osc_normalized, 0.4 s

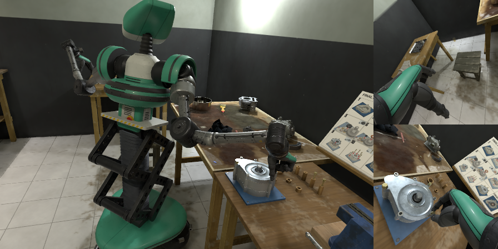R -67 -688 105, 0 1 -100, 97 -24 0, 0, tips 12 37 125, 18 57 126, 7 45 71, -10 41 64, -22 40 58. L 241 677 226, 0 0 -100, -100 0 0, 96, tips 15 12 123, 21 -106 124, 4 -106 125, -13 -107 122, -28 -104 102. Base. Camera -838 -746 581, 81 44 -39, 50 -86 6

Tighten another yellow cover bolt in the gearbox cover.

[0.000, 0.000, 0.000, 0.000, 0.000, 0.000, 0.93, 0.001, -0.073, 0.011, -0.018, 0.075, 0.017, 0.000, 0.000, 0.000, 0.000, 0.000, 0.000, 0.000, 0.000, 0.000, 0.000, 0.000, 0.000, 0.000, 0.000, 0.000, -1.00, 0.000, 0.000, 0.000, 0.000, 0.000, 0.000, 0.000, 0.000, 0.000, 0.000, 0.000, 0.000, 0.000, 0.000, 0.000, 0.000, 0.000, 0.000]
